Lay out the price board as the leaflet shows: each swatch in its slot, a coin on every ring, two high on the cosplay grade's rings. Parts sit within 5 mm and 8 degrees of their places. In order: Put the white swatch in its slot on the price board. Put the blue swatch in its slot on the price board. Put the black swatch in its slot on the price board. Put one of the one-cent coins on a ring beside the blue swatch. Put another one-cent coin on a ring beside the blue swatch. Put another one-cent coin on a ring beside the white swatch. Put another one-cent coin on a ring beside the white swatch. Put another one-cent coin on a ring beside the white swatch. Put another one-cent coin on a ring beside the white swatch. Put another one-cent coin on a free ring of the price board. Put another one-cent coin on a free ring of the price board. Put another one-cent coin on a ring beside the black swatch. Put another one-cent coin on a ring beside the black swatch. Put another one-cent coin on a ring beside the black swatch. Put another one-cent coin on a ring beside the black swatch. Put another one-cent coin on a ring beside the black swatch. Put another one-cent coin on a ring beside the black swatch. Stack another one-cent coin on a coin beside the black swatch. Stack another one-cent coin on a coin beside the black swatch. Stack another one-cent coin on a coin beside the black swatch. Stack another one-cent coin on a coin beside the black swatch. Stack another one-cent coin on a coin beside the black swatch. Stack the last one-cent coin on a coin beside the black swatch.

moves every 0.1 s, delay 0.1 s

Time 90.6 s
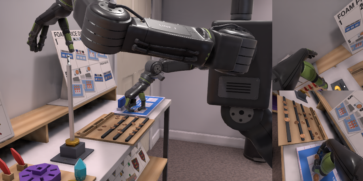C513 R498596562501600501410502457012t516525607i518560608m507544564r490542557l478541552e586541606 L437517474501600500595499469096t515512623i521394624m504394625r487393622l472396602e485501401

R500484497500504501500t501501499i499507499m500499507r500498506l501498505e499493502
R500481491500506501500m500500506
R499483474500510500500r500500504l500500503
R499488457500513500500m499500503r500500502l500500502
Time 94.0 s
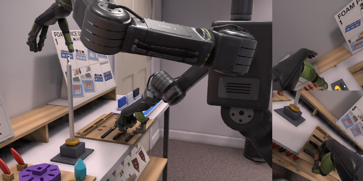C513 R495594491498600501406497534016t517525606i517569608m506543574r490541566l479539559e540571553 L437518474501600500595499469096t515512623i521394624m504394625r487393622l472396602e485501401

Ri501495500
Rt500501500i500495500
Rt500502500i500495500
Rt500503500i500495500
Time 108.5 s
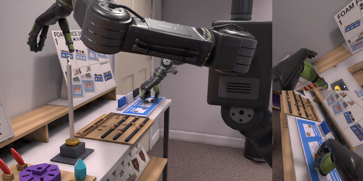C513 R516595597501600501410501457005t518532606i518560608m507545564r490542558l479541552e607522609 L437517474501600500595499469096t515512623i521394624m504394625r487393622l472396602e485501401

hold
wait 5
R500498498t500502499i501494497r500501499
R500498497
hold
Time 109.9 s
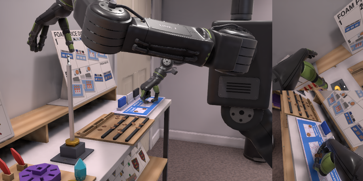C513 R516595597501600501410501457005t518532607i518560608m507544564r490542557l479541552e607522609 L437517474501600500595499469096t515512623i521394624m504394625r487393622l472396602e485501401

R503499501
R503499501
hold
R501499499
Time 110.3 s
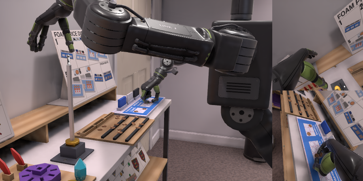C513 R516595597501600501410501456005t518532607i518560608m507544564r490542557l479541552e608522609 L437517474501600500595499469096t515512623i521394624m504394625r487393622l472396602e485501401

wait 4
R500500498t500501499i501497498
R499501498t500500499i500499500
R500501499t500498500i500502500
R500499499t500495500i499505500
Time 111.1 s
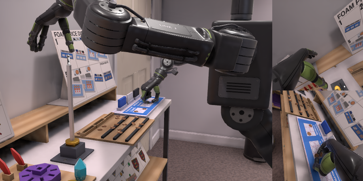C513 R516595597501600501410501457005t518532607i518560608m507545564r490542557l479541552e607522609 L437517474501600500595499469096t515512623i521394624m504394625r487393622l472396602e485501401

R501495499t499490501i499511499m500499503r500500502l500500502
R500490498500501500500t499494501i499508500m500499506
R500484496500503500500t499497500i499505500m500499507r500498506l500498505
R499480490500505500500i500501500m500500506l500499503
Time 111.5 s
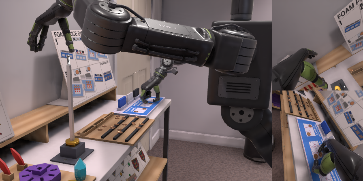C513 R516594597501600501410501457018t517523607i517569608m507544567r490542559l478541553e608522609 L437517474501600500595499469096t515512623i521394624m504394625r487393622l472396602e485501401

R496482475500508500500t500501499m499500504r500500503l500500503
R493488460500510500500r500500502l500500502
R491493451500511501500m500500502r500500502
R491497449500512501500
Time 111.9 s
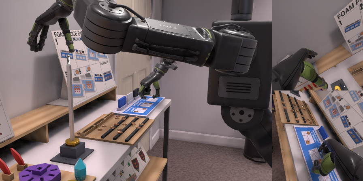C513 R515588587501600501406501467017t517524607i517570608m506543573r490541563l478540557e608520609 L437517474500600500595499469096t515512623i521394624m504394625r487393622l472396602e485501401

R491499449500512500500r500500502l501500501
R491499450500512500500l501500501e472525501
R491499450500512501500e465531497
R491498450500512501500e460537493
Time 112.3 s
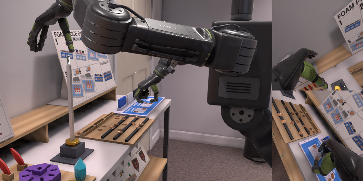C513 R511587565500600501401500484017t517524606i517570608m507543574r490541566l479539559e599529609 L437517474501600500595499469096t515512623i521394624m504394625r487393622l472396602e485501401

R491499450500512501500
R491499450500512501500
R491499450500512501500
R491499450501512500500
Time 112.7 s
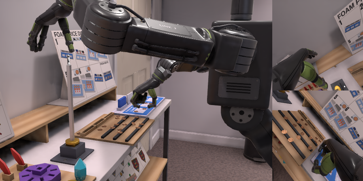C513 R507587544498600500400498502017t517524606i517570608m507543574r490541566l479539559e580547603 L437517474501600500595499469096t515512623i521394624m504394625r487393622l472396602e485501401

R491499450501511500500
R491499451501511501500e447527453
R492502451500512501500e453522450
R493506454500511500500
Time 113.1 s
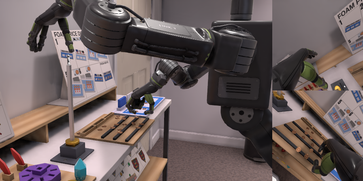C513 R503587522497600501402497520017t517524606i517570608m507543574r490541566l479539559e557562585 L437518474501600500595499469096t515512623i521394624m504394625r487393622l472396602e485501401

R495512469500508500500
R498515485501505501500
R500513495500503501500
R501509499
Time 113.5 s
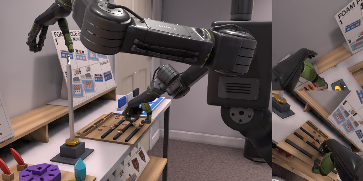C513 R500592508497600502405497532017t517524606i517570608m507543574r490541566l479539559e547569569 L437518474501600500595499469096t515512623i521394624m504394625r487393622l472396602e485501401

hold
R501501500500500500500
hold
hold
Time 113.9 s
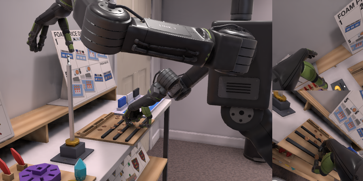C513 R500594508497600501406496534017t517524606i517570608m507543574r490541566l479539559e548570568 L437517474501600500595499469096t515512623i521394624m504394625r487393622l472396602e485501401

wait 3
R501499501
hold
R501499502
hold
hold
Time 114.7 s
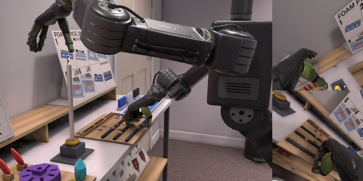C513 R500594508497600501406496534017t517524606i517570608m507543574r490541566l479539559e548570569 L437518474501600500595499469096t515512623i521394624m504394625r487393622l472396602e485501401

R502500501
hold
Rt500505500i500495500
R501500500
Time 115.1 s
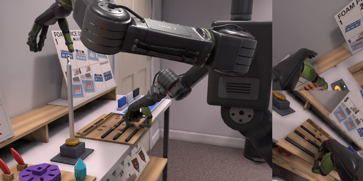C513 R501595508497600501406496534017t517525606i517570608m507543574r490541566l479539559e549570569 L437518474501600500595499469096t515512623i521394624m504394625r487393622l472396602e485501401

R500502500500500499500i500495500
R501502500i501495500
R501500500i501495500
Rt501501500i501495500
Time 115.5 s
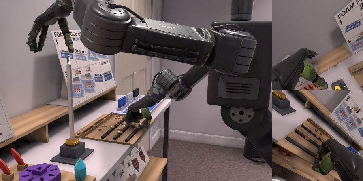C513 R501595508498600501406497534008t517530606i518563608m507543574r490541566l479539559e549570569 L437518474501600500595499469096t515512623i521394624m504394625r487393622l472396602e485501401

Rt500503500i500495500
Ri500499500
Rt500501499i500498499m500500499r500500499
Rt501503498i501496497m500500497r500500497l500500498
hold
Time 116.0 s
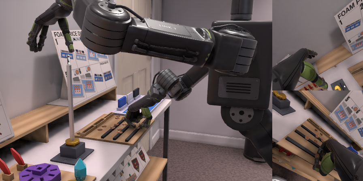C513 R501595508498600501406497534006t517531607i518560608m507543574r490541566l479539559e549570569 L437517474501600500595499469096t515512623i521394624m504394625r487393622l472396602e485501401

Rt501504499i501495498m500500497r500500497l500500497
Rt500503499m500500497r500500497
Rm500500497l501501498
Rm500500497r499500497l501501498
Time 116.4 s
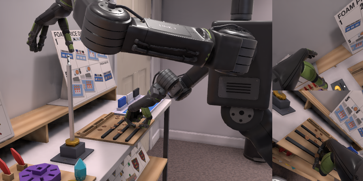C513 R501595508498600501406497534005t518532606i518560608m507543570r491541562l479539556e549570569 L437517474501600500595499469096t515512623i521394624m504394625r487393622l472396602e485501401

R501497500
R501492501501499500500m500500497r500500497l500500498
R501485503500497500500
R502481508500495500500
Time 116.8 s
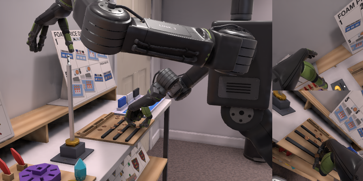C513 R501594508498600502406497533005t518532607i518560608m507543567r490541559l479540554e548570569 L437518474501600500595499469096t515512623i521394624m504394625r487393622l472396602e485501401

R503483525500492500500m500501498r500501499l500501499e510484530
R505488542500489500500e527477549
R507493552499487499500
R507497555499486499500
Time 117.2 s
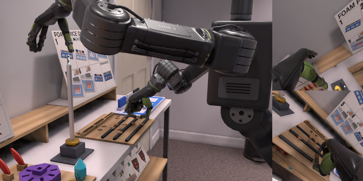C513 R501588518498600502402497522005t518532607i518560608m507544564r490541558l479541552e553563581 L437518474501600500595499469096t515512623i521394624m504394625r487393622l472396602e485501401

R507499554500486500500
R507500553500487500500
R506500553499487499500
R506499554499487499500
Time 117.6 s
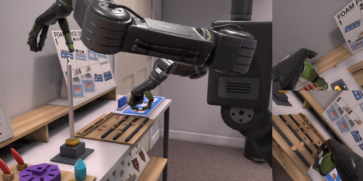C513 R504587542499600502400499501005t518532607i518560608m507544564r490541558l478541552e576549601 L437517474501600500595499469096t515512623i521394624m504394625r487393622l472396602e485501401

R506499554500487500500
R506500553500487500500
R505499553499487500500t499504498i501494498r499501499
R505499553500487500500
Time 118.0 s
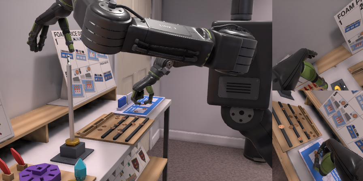C513 R506588565500600501402501481005t518532607i518559608m507544564r490541558l478541552e595533608 L437517474501600500595499469096t515512623i521394624m504394625r487393622l472396602e485501401

R505502553500487500500
R505505549500487500500
R504511534500490500500
R503515517500493500500
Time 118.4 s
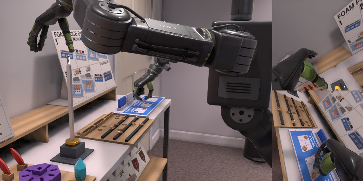C513 R507589589501600501407501463005t517532607i518559609m507544564r490542557l478541552e602526609 L437517474501600500595499469096t515512623i521394624m504394625r487393622l472396602e485501401

R502514505
R502509500501498500500
R501504498
hold
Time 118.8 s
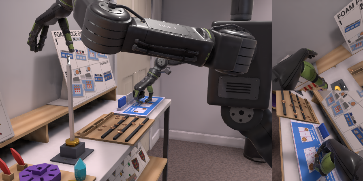C513 R508595594501600501410501457005t517532607i518559609m507544564r490542557l478541552e601528609 L437517474501600500595499469096t515512623i521394624m504394625r487393622l472396602e485501401

hold
hold
hold
hold
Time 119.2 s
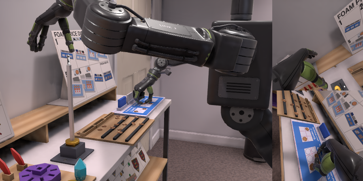C513 R508595593501600501410501457005t517532607i518559609m507544564r490542557l478541552e601528609 L437517474501600500595499469096t515512623i521394624m504394625r487393622l472396602e485501401

hold
hold
hold
R500498498
R500498497
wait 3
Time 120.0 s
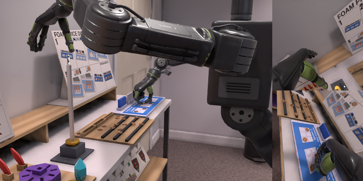C513 R508595593501600501410501457005t517532607i518559609m507544564r490542557l478541552e601528609 L437517474501600500595499469096t515512623i521394624m504394625r487393622l472396602e485501401

R501500500t500502499i501496498
R502501501t500501500i500499500
R502501500t500498500i500502500
Rt500495502i499504500
R501495499t500492500i499510499m500500502r500499501l500500501
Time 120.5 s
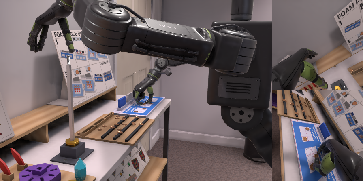C513 R508596593501600501410501457006t517531607i518560609m507544564r490542557l478541552e601528609 L437517474501600500595499469096t515512623i521394624m504394625r487393622l472396602e485501401

R501490499500501500500t499494499i498512499m500499505r500500502l500500503
R500484496500504500500t500497498i499508499m500500506r500499506
R499481489500506500500i500502499m500500506r500499505l501498505
R498482472500510500500m500500505r500500504l501498503
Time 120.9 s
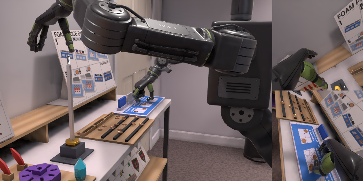C513 R508591592501600501408501460018t517524607i517571608m507544569r490541561l478541555e602527609 L437517474501600500595499469096t515512623i521394624m504394625r487393622l472396602e485501401

R498487455500513500500i500498500r500500502l500500502
R498493445500515500500r500500502l500500502e488508500
R497497442500515501500m500500501e481514500
R496499442500515501500r500500502
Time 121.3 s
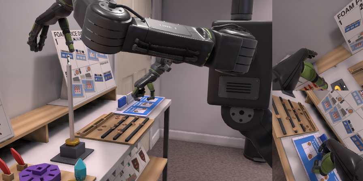C513 R507587573501600501402501479017t517524606i517570608m507544573r490541564l478540558e600527609 L437517474500600500595499469096t515512623i521394624m504394625r487393622l472396602e485501401

R496499443500516501500r500499501
R496499444500516501500
R496498444500515501500
R496499444501515501500
